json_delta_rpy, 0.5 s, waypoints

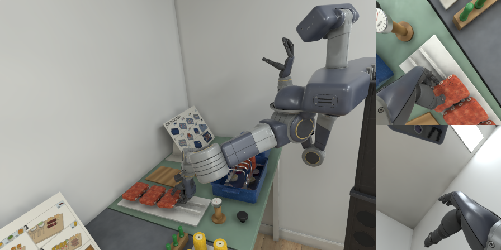R 334 -154 630, 66 14 74, -69 -27 67, 96, tips 15 -12 123, 21 106 124, 4 106 125, -13 107 122, -28 104 102. L 517 407 59, 75 30 -59, 55 22 81, 15, tips 15 -29 124, 15 -75 126, 6 -44 74, -10 -40 66, -21 -39 59. Base. Camera -214 872 694, 73 -60 -33, -66 -74 -13

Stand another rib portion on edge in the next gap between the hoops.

{"right": {"position": {"x": -0.2, "y": 0.0, "z": 0.0}, "rotation": {"roll": 0.1, "pitch": 0.1, "yaw": 0.0}, "thumb": {"thumb_x": 0.0, "thumb_y": 0.1, "thumb_z": 0.0}, "index": {"index_x": 0.0, "index_y": -0.1, "index_z": 0.0}, "ring": {"ring_x": 0.0, "ring_y": -0.1, "ring_z": 0.0}}, "left": {"position": {"x": 2.9, "y": 1.5, "z": 16.5}, "grip": 0.08, "thumb": {"thumb_x": 0.1, "thumb_y": -7.7, "thumb_z": 0.0}, "index": {"index_x": 0.0, "index_y": 1.3, "index_z": 0.0}, "middle": {"middle_x": -0.2, "middle_y": 0.0, "middle_z": -0.7}, "ring": {"ring_x": -0.1, "ring_y": 0.1, "ring_z": 0.0}, "little": {"little_x": 0.3, "little_y": 0.0, "little_z": 0.0}}, "base": {"forward": -0.1, "left": 0.1, "turn_left": 0.0}}
